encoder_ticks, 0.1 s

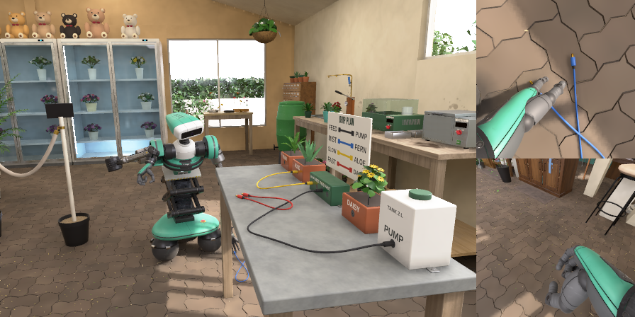R joints 82 76 -38 136 57 -112 140, 536 -317 752, 42 20 -88, 9 -98 -18, 13, tips 17 27 107, 17 67 108, 6 43 75, -10 40 66, -21 39 60. L joints 38 21 -92 29 -18 -23 -81, 316 343 76, 77 7 -63, 62 -30 73, 49, tips 69 -88 86, 34 -146 93, 5 -159 95, -23 -146 96, -49 -122 85. Torso joints 11. Base. Camera 2565 -505 1324, -91 35 -21, 36 93 -2
2979,2911,1618,3597,2701,775,3639,13,17,27,107,17,67,108,6,43,75,-10,40,66,-21,39,60,2481,2290,998,2379,1845,1788,1123,49,69,-88,86,34,-146,93,5,-159,95,-23,-146,96,-49,-122,85,11,0,0,2048

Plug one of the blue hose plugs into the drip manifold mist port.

2979,2911,1619,3597,2701,775,3639,13,17,27,107,17,67,108,6,44,75,-10,40,67,-21,39,60,2479,2296,999,2389,1824,1780,1142,49,69,-88,86,34,-146,93,5,-160,94,-23,-148,93,-49,-124,81,11,0,0,2048
